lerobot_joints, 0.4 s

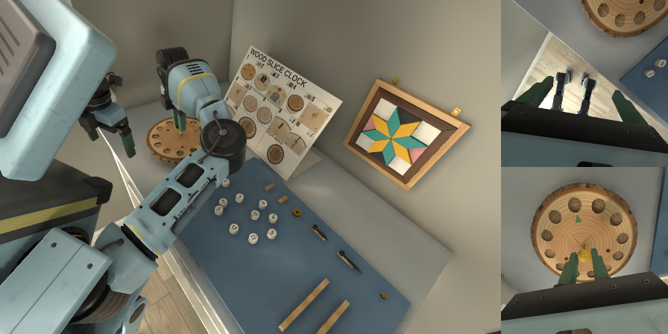R joints 141 16 -88 75 -79 99 -93, 588 -63 100, -1 0 -100, -44 -90 0, 25. L joints 148 10 -76 107 -65 100 -78, 370 -17 161, 0 0 -100, 0 -100 0, 110. Torso joints 225. Base. Camera 62 -487 624, 66 20 -73, 41 -91 12
{"right_j1.pos": 140.7, "right_j2.pos": 15.7, "right_j3.pos": -87.5, "right_j4.pos": 75.4, "right_j5.pos": -79.1, "right_j6.pos": 98.9, "right_j7.pos": -92.9, "right_grip.pos": 23, "left_j1.pos": 147.8, "left_j2.pos": 10.1, "left_j3.pos": -75.6, "left_j4.pos": 107.4, "left_j5.pos": -65.5, "left_j6.pos": 100.3, "left_j7.pos": -77.9, "left_grip.pos": 100, "t1.pos": 225.2, "forward.pos": 0.0, "left.pos": 0.0, "turn_left.pos": 0.0}

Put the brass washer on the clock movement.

{"right_j1.pos": 139.3, "right_j2.pos": 16.1, "right_j3.pos": -88.1, "right_j4.pos": 76.2, "right_j5.pos": -80.0, "right_j6.pos": 97.7, "right_j7.pos": -92.8, "right_grip.pos": 0, "left_j1.pos": 147.8, "left_j2.pos": 10.1, "left_j3.pos": -75.6, "left_j4.pos": 107.4, "left_j5.pos": -65.5, "left_j6.pos": 100.3, "left_j7.pos": -78.0, "left_grip.pos": 100, "t1.pos": 225.2, "forward.pos": -0.1, "left.pos": -0.1, "turn_left.pos": 0.0}
